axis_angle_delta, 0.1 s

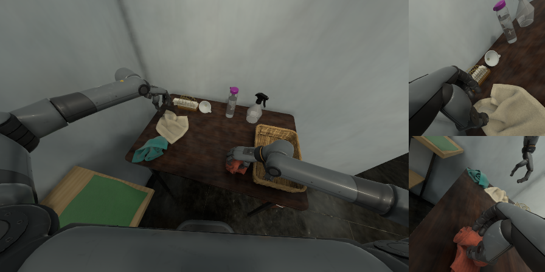R 416 -129 760, 5 11 -99, 39 91 12, 32, tips 16 23 124, 26 71 125, 6 71 125, -15 71 121. L 675 246 879, -1 -1 -100, -85 53 0, 41, tips 17 -18 124, 26 -76 125, 6 -76 125, -15 -76 121. Base. Head 3 53. Camera 124 4 1356, 60 3 -80, 5 -100 0

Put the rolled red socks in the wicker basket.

right position: -0.4 -0.6 0.2; rotation: -0.91 0.40 0.00 5.6; gripper: 3.5; thumb: 0.0 -0.1 0.0; index: 0.0 0.1 0.0; middle: 0.0 0.1 0.0; ring: 0.0 0.1 0.0
left position: 0.0 0.0 0.0; gripper: 4.2; thumb: 0.0 0.0 0.0; index: 0.0 0.1 0.0; middle: 0.0 0.0 0.0; ring: 0.0 0.0 0.0
